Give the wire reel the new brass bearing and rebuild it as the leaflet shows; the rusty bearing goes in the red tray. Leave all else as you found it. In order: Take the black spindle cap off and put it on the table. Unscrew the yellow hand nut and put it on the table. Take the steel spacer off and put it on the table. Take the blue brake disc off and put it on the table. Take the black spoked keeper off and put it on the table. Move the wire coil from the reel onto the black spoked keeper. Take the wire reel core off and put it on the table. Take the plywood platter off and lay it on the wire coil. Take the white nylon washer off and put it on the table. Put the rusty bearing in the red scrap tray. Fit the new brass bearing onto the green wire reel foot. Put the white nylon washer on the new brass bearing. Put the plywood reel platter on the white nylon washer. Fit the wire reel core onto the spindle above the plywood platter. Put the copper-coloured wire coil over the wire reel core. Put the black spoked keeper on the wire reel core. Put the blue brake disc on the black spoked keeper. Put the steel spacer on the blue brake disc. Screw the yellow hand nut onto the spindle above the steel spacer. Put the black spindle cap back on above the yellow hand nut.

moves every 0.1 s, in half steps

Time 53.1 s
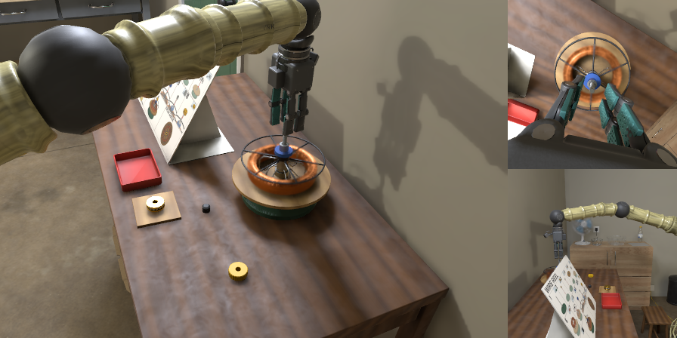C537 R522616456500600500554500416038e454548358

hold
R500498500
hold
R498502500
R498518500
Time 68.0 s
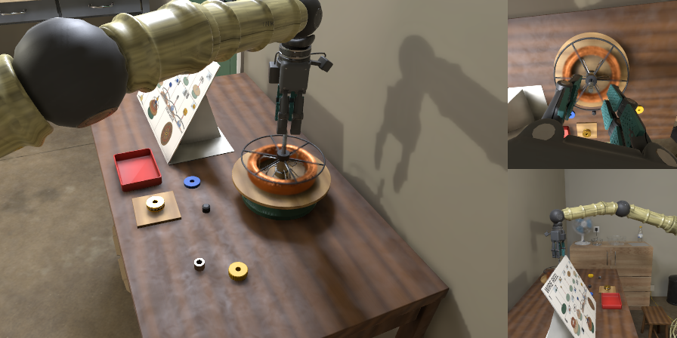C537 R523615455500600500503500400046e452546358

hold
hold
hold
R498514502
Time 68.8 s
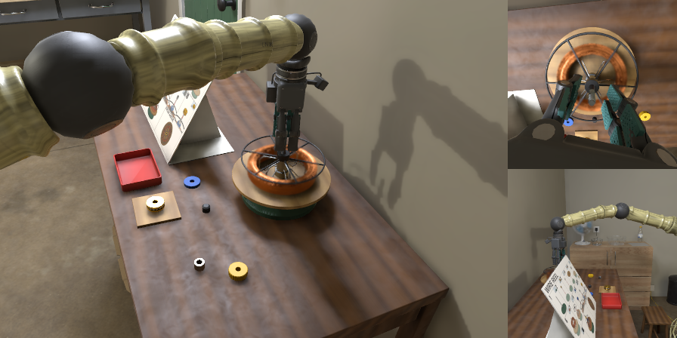C537 R522628455500600499503499400046e454550359

R500554500
R498536502
R498520500
R498508500
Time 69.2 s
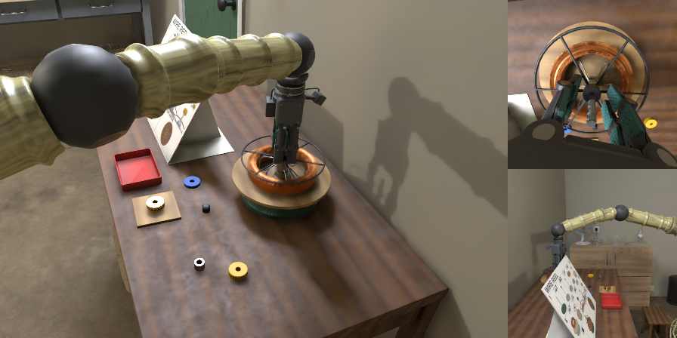C537 R522635455500600500503500400046e455554359

hold
hold
R500498500500500500472
hold
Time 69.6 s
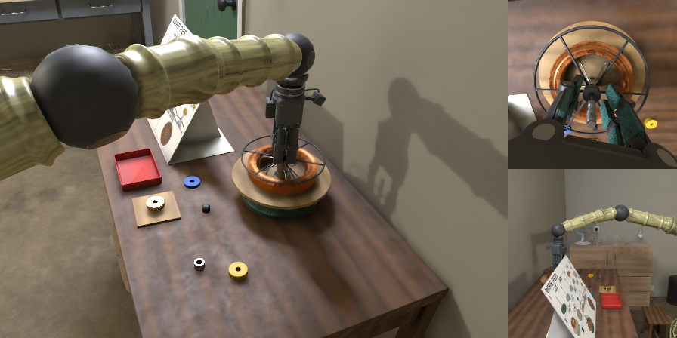C537 R522635455500600500503500400032e455554359

hold
hold
hold
hold
R498480500
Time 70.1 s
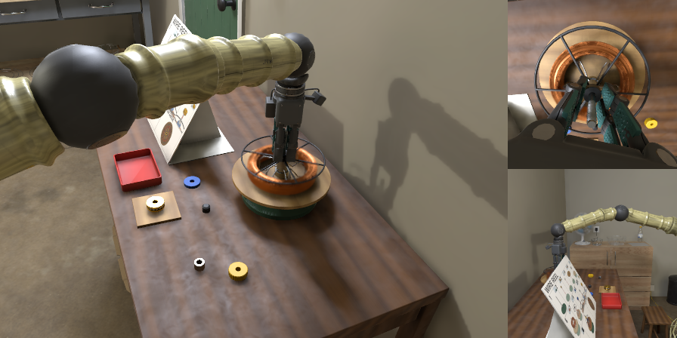C537 R522635455500600500503500400027e455554359

R498458500
R498428500e495476493
R498408498
R501404494500502500500
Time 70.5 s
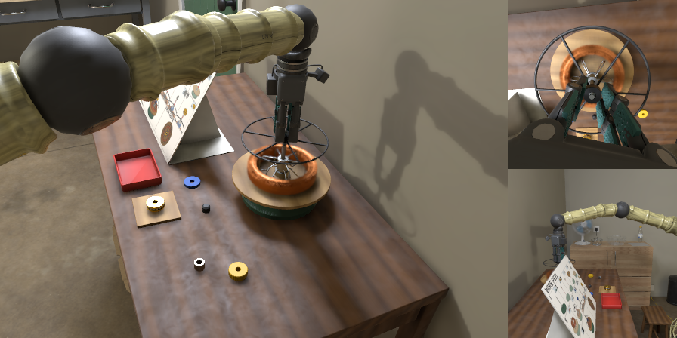C537 R522619455500600500503500400027e453548358

R502408484
R507426451500506500500
R512448421500510500500
R516472403500512502500
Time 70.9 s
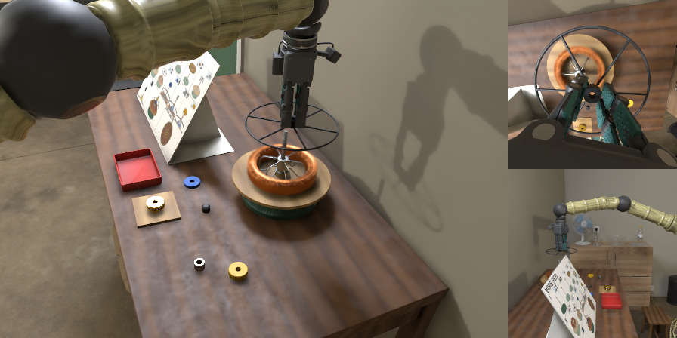C537 R525605443501600500498500400027e454538348

R517488401500514502500e522472402
R515506401500514502500
R515518401500512502500
R516532407500512500500
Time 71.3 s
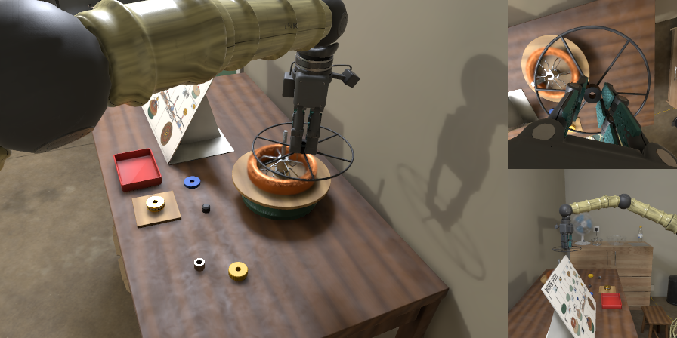C537 R529608421500600500488500401027e458532327

R515544413500512500500
R512560421498510500500
R510570431498508500500
R508580443500506502500e517530454
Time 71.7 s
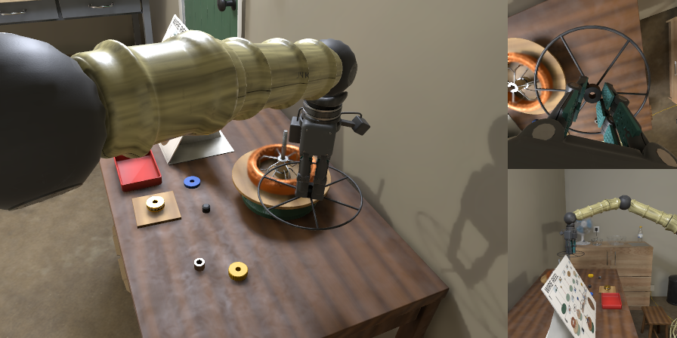C537 R532622404500600500480500402027e461534312

R507586453500506500500e518536462
R506592462500506500500
R502594472
R501596480500502500500
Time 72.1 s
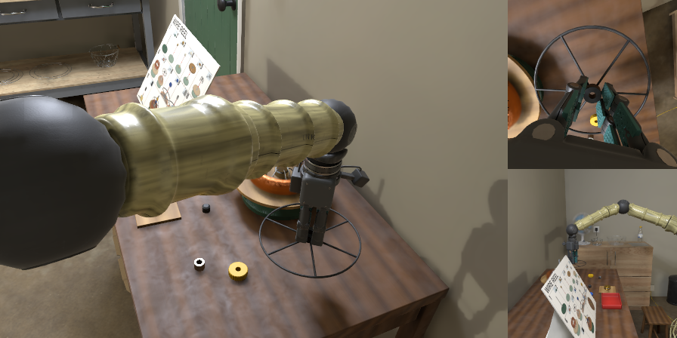C537 R533644396499600500477500403027e465542307

R502594486
R499584492e514542504
R498570498
R498544500
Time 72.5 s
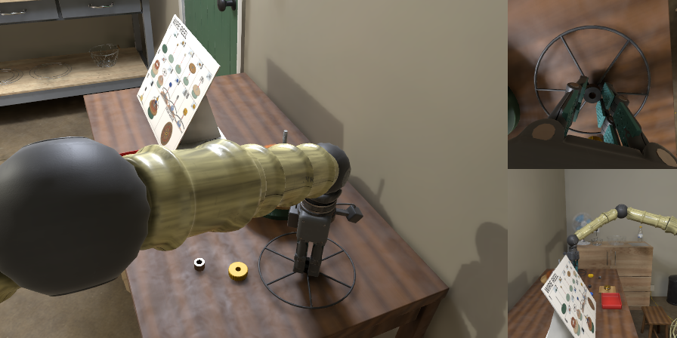C537 R533662395499600500477500403027e468551308

R498522502500500498519
R498508502
hold
hold
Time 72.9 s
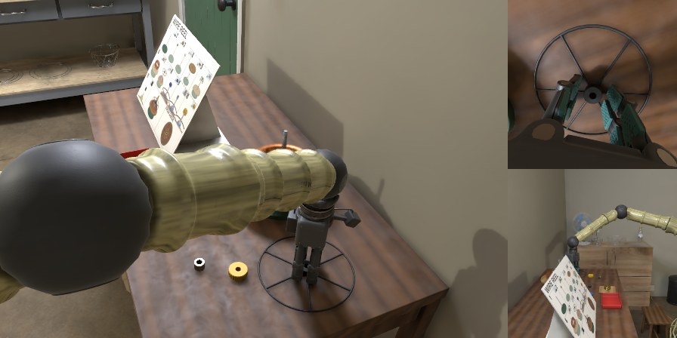C537 R533664395500600500477500403046e468552309

hold
hold
hold
R498480500
R498458502
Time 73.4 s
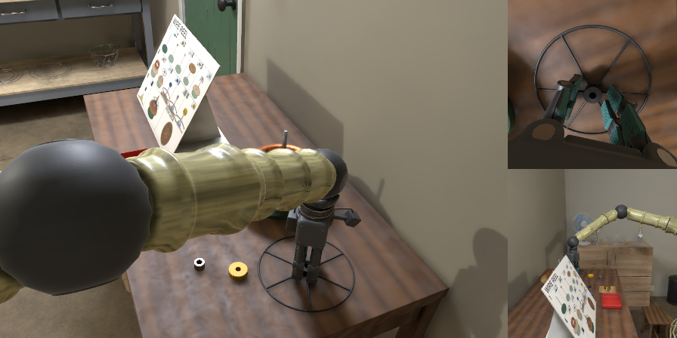C537 R533662395500600500477500403046e468551309

R497430508500498500500
R495410518500494500500e490466497
R493404531500490500500e489466506
R494408544500486500500e489470523
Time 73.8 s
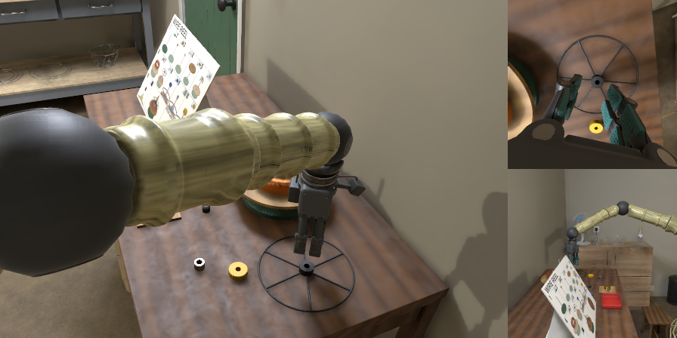C537 R532644399500600501481501402046e466544308

R492416555498482502500e489476537
R491422563498480500500e489480545
R490430569500478500500
R487434575500474500500
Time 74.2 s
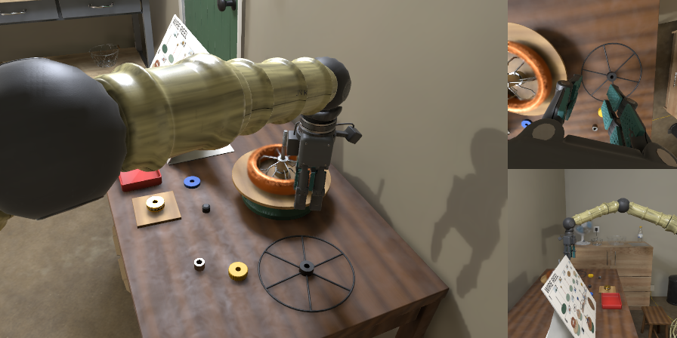C537 R531627412500600500496500400046e463539317

R488440581500472500500
R487448587500472500500
R487460587500472500500
R488472579500474500500
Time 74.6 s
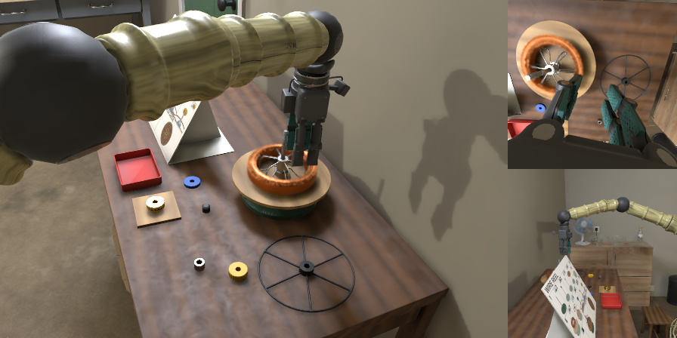C537 R528616431499600500518500402046e460539334

R492492553500482498500
R494508527500492498500
R499508508
hold
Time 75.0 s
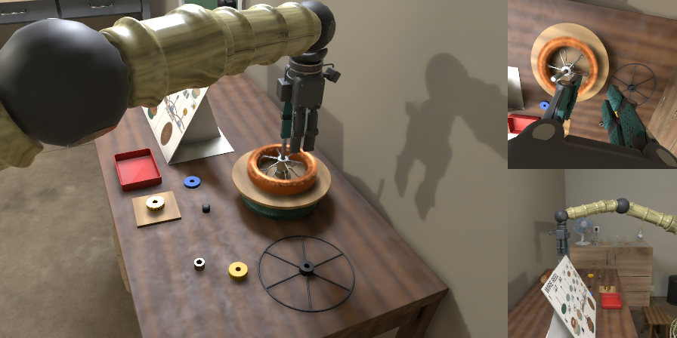C537 R527615438500600500526500403046e458541341

hold
hold
hold
hold
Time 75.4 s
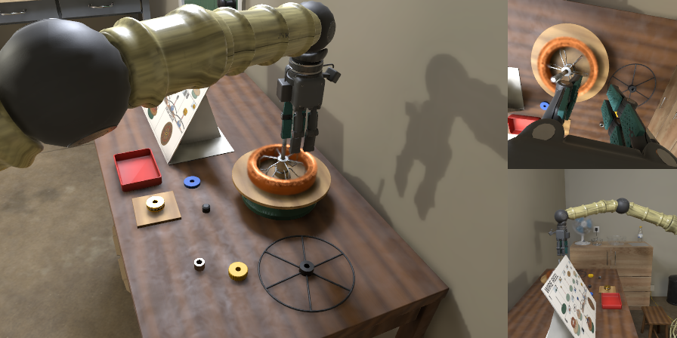C537 R527615438500600500526500403046e458541341

R498516502
R498536502
R500556502e510530499
R500570502
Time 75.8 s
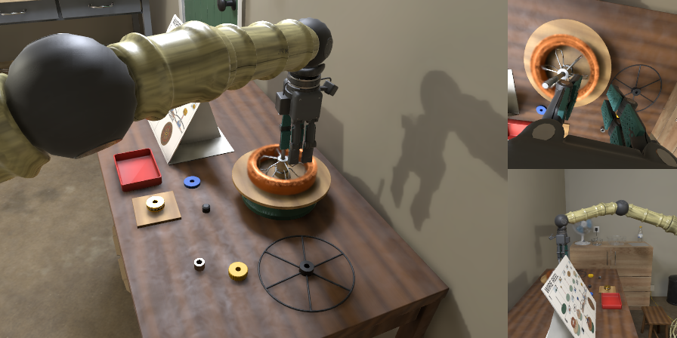C537 R527625439500600500526500403046e459545342

R500578500
R498576500
R498568500
R498558500
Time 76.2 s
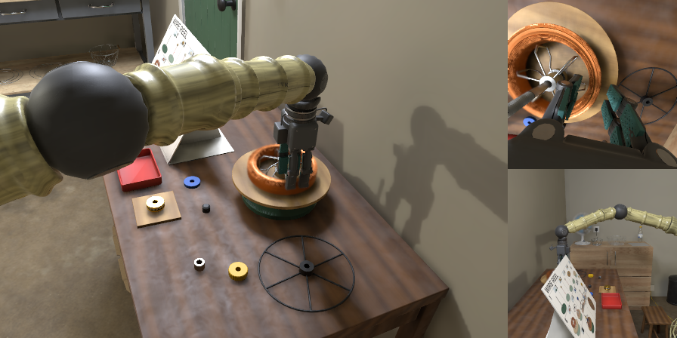C537 R527641439500600500526500403046e461552343

R498540502
R498524502
R498508500
hold
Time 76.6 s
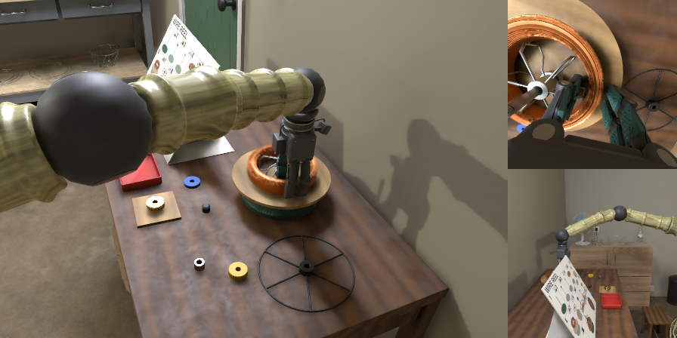C537 R527646439500600500526500403046e462554344

R500498500
R500498500500500500470
hold
R498498502
hold
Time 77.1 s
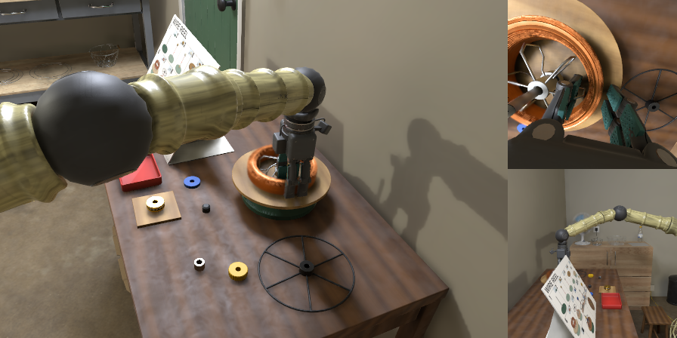C537 R527646439500600500526500403046e462554343

hold
hold
hold
hold
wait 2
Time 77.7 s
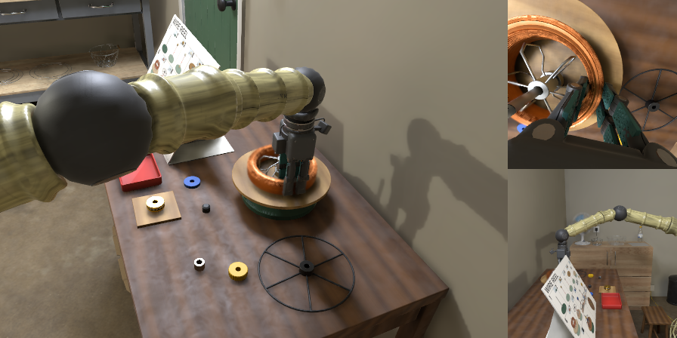C537 R527646439500600500526500403026e462554344

R500478500
R500454500e499484490
R498422502
R496400499
